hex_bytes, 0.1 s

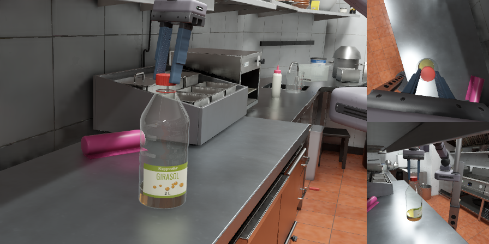R -31 122 990, -14 98 -12, -67 0 75, 45. Camera 414, 1 22 98, 100 -4 0

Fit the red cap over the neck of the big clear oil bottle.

7FE8038158348016E8BAB
